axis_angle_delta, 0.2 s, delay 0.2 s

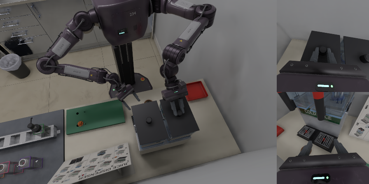R 473 -116 159, 74 31 -60, 38 -92 0, 74. L 684 44 367, 77 -5 -63, -6 -100 0, 27. Base. Camera 856 -222 1068, -44 16 -88, 39 92 -2

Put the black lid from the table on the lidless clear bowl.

right position: 0.0 0.0 0.0
left position: 0.0 0.0 -0.1; rotation: 0.96 0.15 -0.23 0.2; gripper: 4.4
base: 0.0 0.0 0.0
